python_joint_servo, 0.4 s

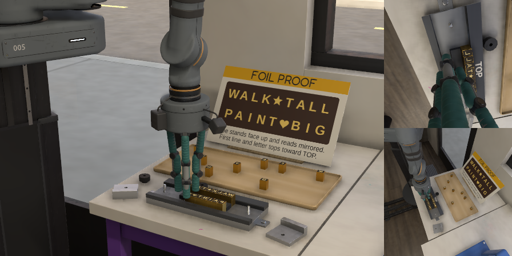R joints -60 44 64 123 1 -8 146, 409 217 51, 1 0 -100, -80 60 0, 27. Torso joints 868. Camera 1333 -431 587, -77 55 -34, 58 81 -1
arm.servo_j([-1.050, 0.763, 1.109, 2.149, 0.021, -0.144, 2.552])
arm.gripper.move(0.027)
torso.move(0.868)

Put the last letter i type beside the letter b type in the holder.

arm.servo_j([-1.106, 0.723, 1.077, 2.230, 0.031, -0.202, 2.403])
arm.gripper.move(0.031)
